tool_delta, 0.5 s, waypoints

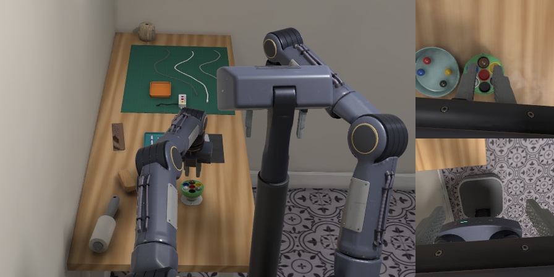R 192 847 1402, 0 100 0, 100 0 3, 110. L 4 1177 1698, 3 96 29, 99 0 -11, 22. Camera 2130, 2 53 85, 100 -4 0

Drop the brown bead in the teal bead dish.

R500500500 L501499530500500500500
